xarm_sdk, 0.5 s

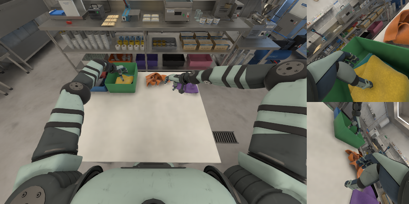R 599 -110 903, 15 15 -98, 69 69 21, 59, tips 12 4 104, 18 75 105, 4 76 105, -10 76 102. L 732 220 869, 0 -25 -97, -98 21 -6, 71, tips 13 3 105, 17 -80 105, 3 -82 105, -10 -76 102. Base. Head 0 56. Camera 127 0 1411, 56 0 -83, 0 -100 0
right.set_servo_cartesian([598.8, -109.5, 903.1, 167.7, 0.0, 135.2])
right.set_gripper_position(624)
right.move_thumb(12.4, 3.6, 104.4)
right.move_index(17.8, 75.2, 105.4)
right.move_middle(3.6, 75.6, 105.2)
right.move_ring(-10.4, 76.3, 102.4)
left.set_servo_cartesian([732.4, 219.7, 868.8, -176.6, -13.9, -102.9])
left.set_gripper_position(748)
left.move_thumb(13.1, 2.7, 104.6)
left.move_index(17.4, -79.8, 105.3)
left.move_middle(3.4, -81.7, 105.0)
left.move_ring(-10.3, -75.6, 102.0)
base.move(0.0, 0.0, 0.0)
head.move(0.0, 56.0)

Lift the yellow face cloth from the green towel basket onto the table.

right.set_servo_cartesian([598.6, -109.2, 903.3, 167.7, 0.1, 135.2])
right.set_gripper_position(626)
right.move_thumb(12.4, 3.8, 104.4)
right.move_index(17.7, 74.8, 105.4)
right.move_middle(3.6, 75.3, 105.2)
right.move_ring(-10.4, 76.5, 102.4)
left.set_servo_cartesian([738.4, 221.6, 908.5, -171.3, -12.7, -104.3])
left.set_gripper_position(850)
left.move_thumb(13.0, 8.9, 103.6)
left.move_index(17.4, -84.5, 105.3)
left.move_middle(3.4, -87.7, 105.0)
left.move_ring(-10.3, -86.6, 102.0)
base.move(0.0, 0.1, 0.0)
